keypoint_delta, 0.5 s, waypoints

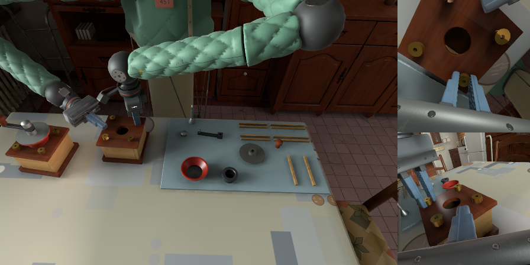R -307 605 553, 82 19 -53, -54 0 -84, 0. L -197 602 585, 0 100 0, -34 0 94, 17. Base. Camera 716, 2 75 66, 100 -3 0

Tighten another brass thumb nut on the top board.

R498506499502508506498508498 L499501499466499473534499530 B500500500
